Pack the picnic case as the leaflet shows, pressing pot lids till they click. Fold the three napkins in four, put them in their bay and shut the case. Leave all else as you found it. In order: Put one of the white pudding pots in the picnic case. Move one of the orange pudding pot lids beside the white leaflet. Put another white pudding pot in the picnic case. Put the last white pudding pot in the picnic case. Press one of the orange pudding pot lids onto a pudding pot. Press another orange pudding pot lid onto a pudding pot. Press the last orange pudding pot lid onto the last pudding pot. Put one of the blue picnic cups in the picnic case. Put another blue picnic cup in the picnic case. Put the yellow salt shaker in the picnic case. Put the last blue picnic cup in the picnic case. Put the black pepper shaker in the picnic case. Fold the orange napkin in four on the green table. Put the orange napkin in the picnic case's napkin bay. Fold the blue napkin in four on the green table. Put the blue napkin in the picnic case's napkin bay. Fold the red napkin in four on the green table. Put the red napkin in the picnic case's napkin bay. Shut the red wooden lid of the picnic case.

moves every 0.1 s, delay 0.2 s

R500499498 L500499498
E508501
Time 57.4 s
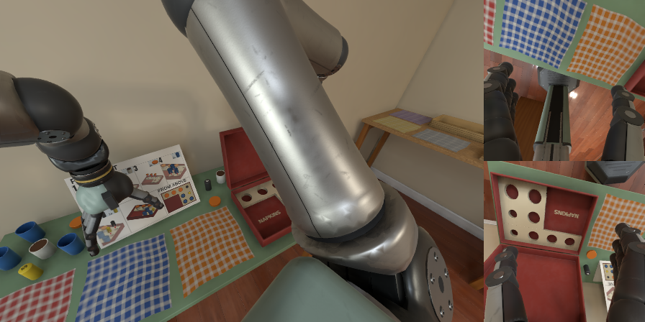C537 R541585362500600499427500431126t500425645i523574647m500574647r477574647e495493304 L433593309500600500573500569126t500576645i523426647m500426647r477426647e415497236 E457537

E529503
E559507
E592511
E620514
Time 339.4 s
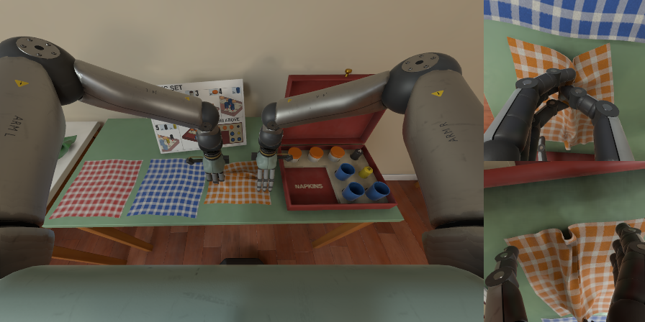C555 R525658343500600497501497400126t500425645i523574647m500574647r477574647e579542318 L477653337500600498499502600000t500504642i523505642m500488648r477504642e421537315 E500554

R502491493
R501494495
hold
R500498499
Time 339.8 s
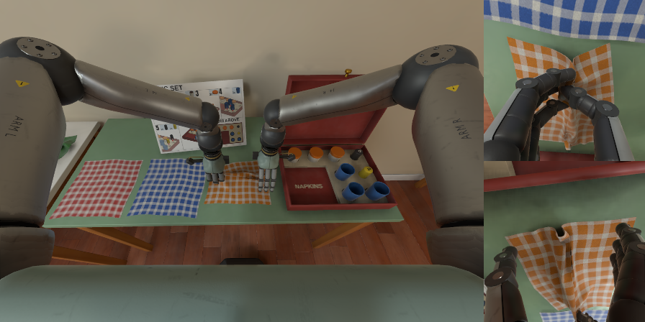C555 R525654340500600497501497400126t500424645i523574647m500574647r477574647e581539317 L477653337500600498499502600000t500504642i523505642m500488648r477504642e421537315 E500554

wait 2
Ri500502499r500502499
Ri500509496r500509496
Ri500514493r500517491
Ri500519489r500517491
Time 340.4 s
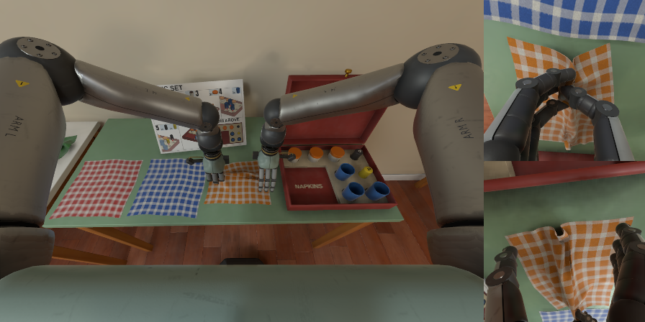C555 R525654340500600497501497400126t500424645i523576646m500574647r477576646e581539317 L477653337500600498499502600000t500504642i523505642m500488648r477504642e421537315 E500554

Ri500515491r500520486
Ri500513491r500515489
Ri500510493r500509493
Ri500507494r500504497
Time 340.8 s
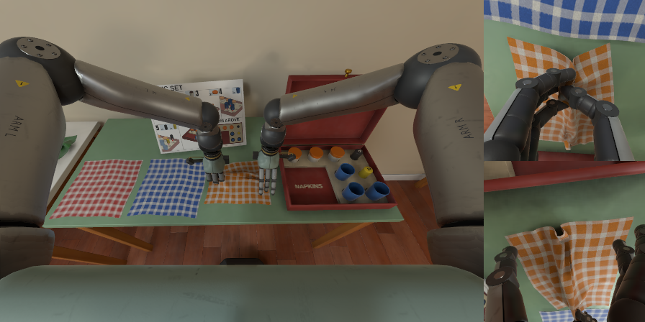C555 R525654340500600497501497400126t500424645i523595635m500574647r477598633e581539317 L477653337500600498499502600000t500504642i523505642m500488648r477504642e421537315 E500554

Rr500502499
R500500499t500504500i500502498m500496500
Rt500507500m500493500
Rt500510500m500490500
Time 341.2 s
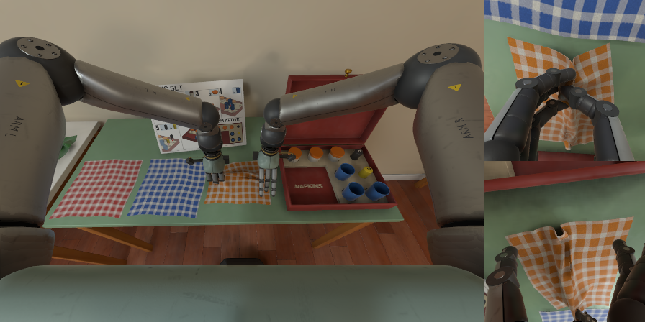C555 R525654340500600497501497400126t500425645i523602629m500573647r477603629e581539317 L477653337500600498499502600000t500504642i523505642m500488648r477504642e421537315 E500554

Rt500510500m500490500
Rt500509500m500490500
Rt500508500m500489500
Rt500506499m500489499
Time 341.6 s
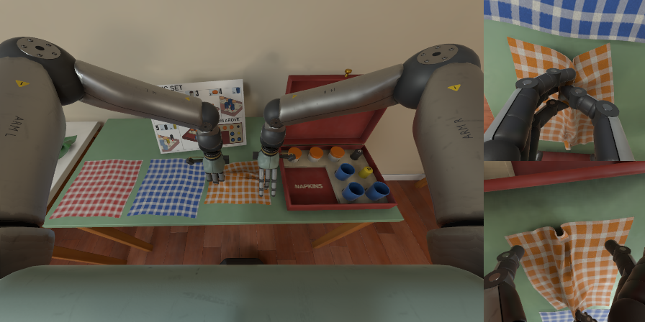C555 R525654340500600497501497400106t500437646i523602629m500561647r477603629e581539317 L477653337500600498499502600000t500504642i523505642m500488648r477504642e421537315 E500554

Rt500506499m500489500
Rt500506499m500489500
Rt500507499m500489500
Rt500508500m500488500
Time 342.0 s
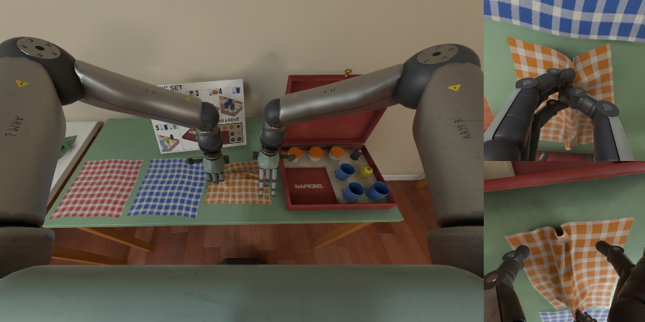C555 R525654340500600497501497400086t500444645i523602629m500548647r477603629e581539317 L477653337500600498499502600000t500504642i523505642m500488648r477504642e421537315 E500554

Rt500509500m500488500
Rt500509500m500488500
Rt500509500m500488500
Rt500509500m500488500
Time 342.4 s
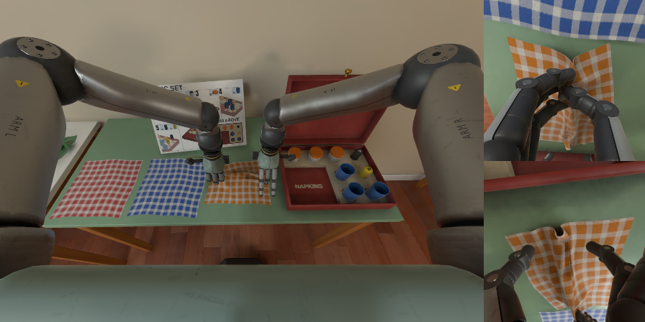C555 R525654340500600497501497400064t500452645i523602629m500534647r477603629e581539317 L477653337500600498499502600000t500504642i523505642m500488648r477504642e421537315 E500554

Rt500509500m500495500
Rt500510500m500495500
Rt500511500
Rt500512500
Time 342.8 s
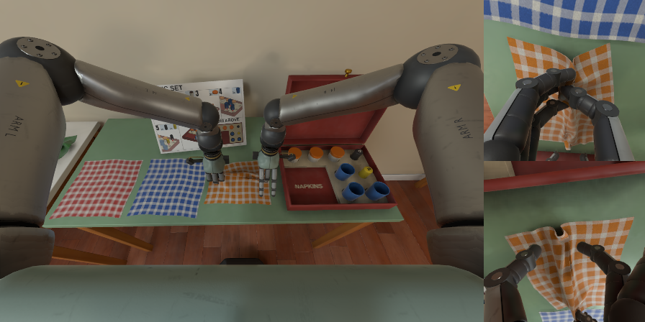C555 R525654340500600497501497400045t500462645i523602629m500525647r477603629e581539317 L477653337500600498499502600000t500504642i523505642m500488648r477504642e421537315 E500554

Rt500508500m500499500
Rt500505499i500499501m500491498r500499501
Rt500501500i500501500m500499500r500500499
Rt500504500m500501500
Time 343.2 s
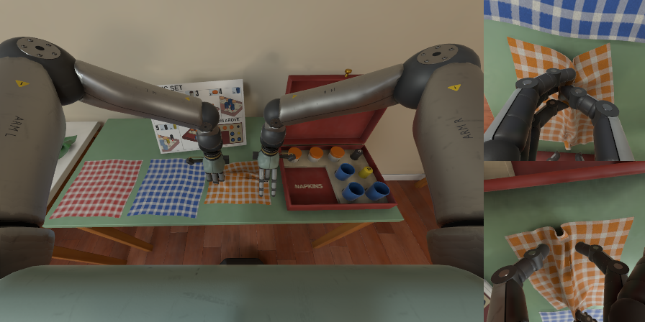C555 R525654340500600497501497400032t500472645i523602629m500521646r477603629e581539317 L477653337500600498499502600000t500504642i523505642m500488648r477504642e421537315 E500554

Rt500505499i500499501m500496499r500499500
R500500499t500504500i500499500m500503500r500504497
Rt500502500i500501499r500504496
R500500498i500503497m500504501r500504496
